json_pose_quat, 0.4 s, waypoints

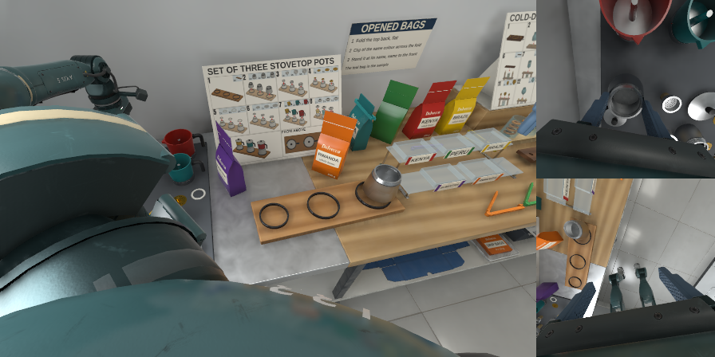R 478 -54 376, 0 0 -100, 0 -100 0, 110. L 195 750 98, 2 1 -100, -65 -76 -2, 57. Base. Head 45 47. Camera 86 57 537, 48 48 -73, 71 -71 0
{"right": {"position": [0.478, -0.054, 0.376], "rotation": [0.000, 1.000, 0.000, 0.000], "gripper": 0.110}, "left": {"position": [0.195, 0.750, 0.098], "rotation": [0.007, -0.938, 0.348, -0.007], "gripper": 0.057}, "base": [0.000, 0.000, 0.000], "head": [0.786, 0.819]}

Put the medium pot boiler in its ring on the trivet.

{"left": {"position": [0.186, 0.675, 0.153], "gripper": 0.047}}
